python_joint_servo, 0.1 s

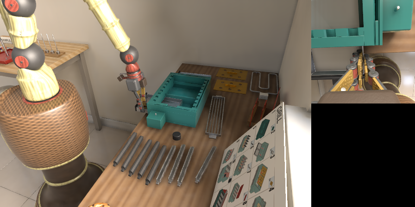R joints 22 12 34 110 -7 17 27, 471 -189 817, 10 -8 -99, -68 -73 -1, 2. Torso joints 178. Base. Camera 240 -1095 1458, 26 79 -55, 93 -35 -6
arm.servo_j([0.387, 0.202, 0.598, 1.917, -0.114, 0.303, 0.474])
arm.gripper.move(0.002)
torso.move(0.178)
base.move(0.000, 0.000, 0.000)

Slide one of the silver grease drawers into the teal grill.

arm.servo_j([0.393, 0.221, 0.592, 1.888, -0.127, 0.315, 0.478])
arm.gripper.move(0.017)
